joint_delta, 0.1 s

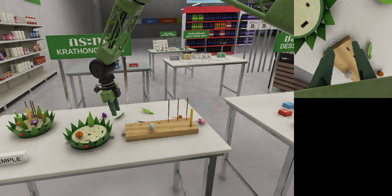R joints -8 57 87 -13 41 -10, 951 95 109, -5 -15 -99, 48 -87 11, 38. Torso joints 816. Base. Camera 327 597 490, 60 -71 -36, -77 -63 -3

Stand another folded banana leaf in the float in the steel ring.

R507525449480621491500 B500500500
